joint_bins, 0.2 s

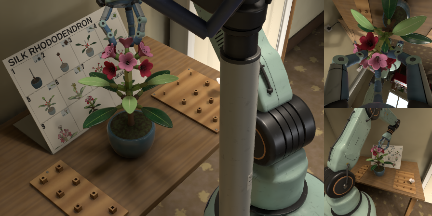R joints 16 35 71 18 104 101, 453 -57 333, -47 42 -78, -52 -84 -14, 53, tips 0 -35 146, 29 17 146, -30 17 146. Torso joints 309. Base. Camera -293 659 1016, 49 -56 -66, -75 -66 0

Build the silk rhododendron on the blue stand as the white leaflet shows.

128 130 117 128 136 130 106 128 127 128 130 129 128 127 129 128 128 128 128 128
